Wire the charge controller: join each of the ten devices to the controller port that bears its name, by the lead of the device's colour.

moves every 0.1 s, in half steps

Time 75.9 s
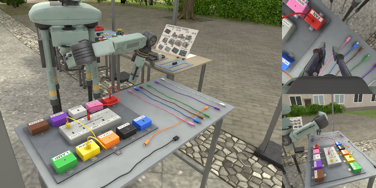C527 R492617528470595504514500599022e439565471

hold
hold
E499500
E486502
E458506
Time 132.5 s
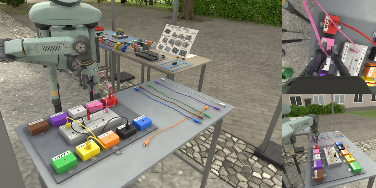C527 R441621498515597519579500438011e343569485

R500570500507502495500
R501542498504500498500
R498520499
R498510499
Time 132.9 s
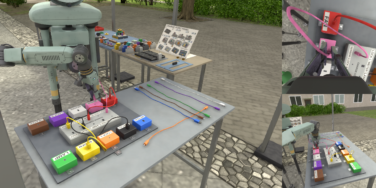C527 R441630498517596522578500438011e341576484

R500506500
hold
R500500500
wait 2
R500502500501500498500
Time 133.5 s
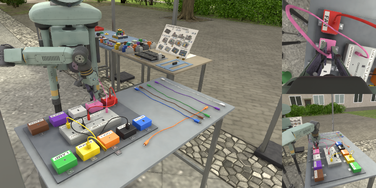C527 R441630498516596521578500438011e341576484

R500504500
R500506500
R500508500
R500510500
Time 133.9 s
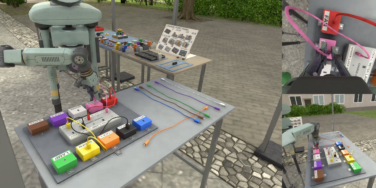C527 R441631498517596522578500438011e340577484

R498512499
R498512499
R500510500
R500510500
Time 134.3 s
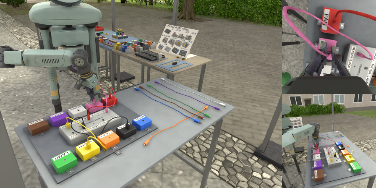C527 R441634498517596522578500438011e340578484

R500512500
R500514500
R500514500
R500516500
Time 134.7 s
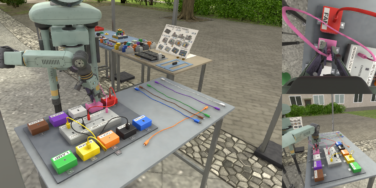C527 R441635498517596522578500438011e340578484

R500518500
R500516500
R500516500
R500520500
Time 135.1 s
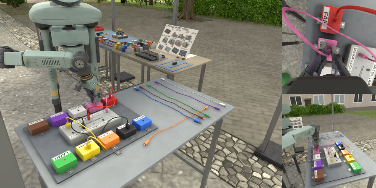C527 R441636498517596522578500438011e340578484

R501502498
hold
hold
hold
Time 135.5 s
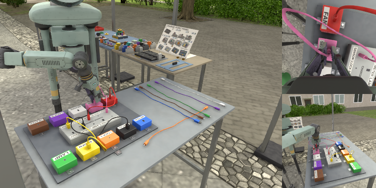C527 R441636498517596522578500438011e340578484

hold
hold
R500498500
R500496500
hold
hold
R500500500
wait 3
R500500500500500500510
hold
hold
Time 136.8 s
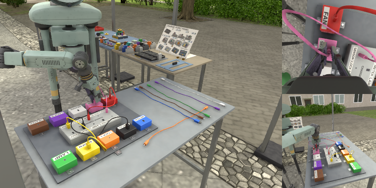C527 R441636498517596522578500438011e340578484

hold
hold
hold
R498494499
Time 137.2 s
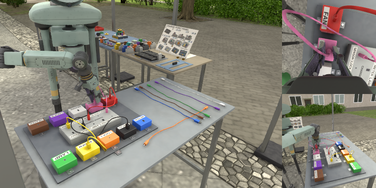C527 R441636498517596522578500438022e340578484

R496478495
R491458488
R482438476
R473424463
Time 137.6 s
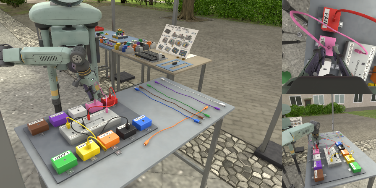C527 R439628495517596522578500438022e338576486

R464422454e483496522
R465416457
R480402475498496503500
R502394497492484507507
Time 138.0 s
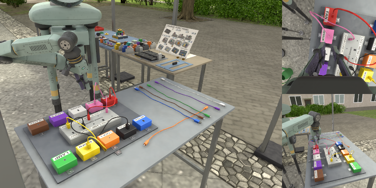C527 R433609487517596521579500439022e336572491

R533410523486462508500
R554440543482442511500
R562472552481432510500
R563494555481428505500e600472442
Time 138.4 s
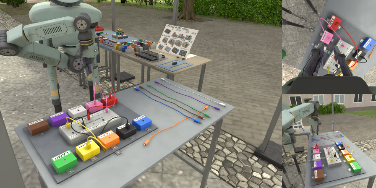C527 R442595494504599513596500472029e353559482

R563500555480426502500
R564502553482426499500
R562502552481428496500
R561502551481426493500e609514452
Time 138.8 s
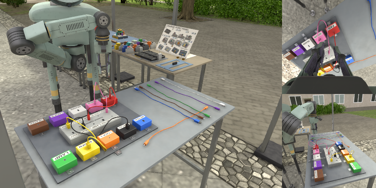C527 R456595506500600499596500527029e374554473

R559502550484426491500e610528453
R558502552487426490500e600522467
R554502554490426490500e587516481
R548502553493426492500e579520483
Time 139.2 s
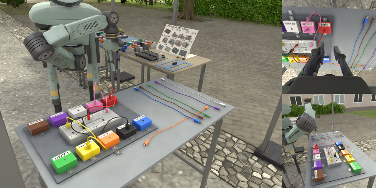C527 R468595517510599490568500574029e396558466

R546502552495426493500e578526485
R544500551498426492500e572526491
R542500555500424496500e565518496
R538500554501426498500
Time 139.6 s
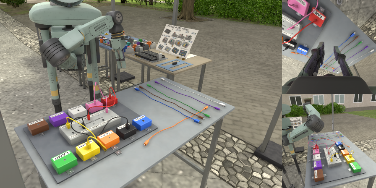C527 R478595529518598496517500599029e413563464

R538500554501426498500
R535500555500424500500
R533500558501422503500
R533500558498426503500
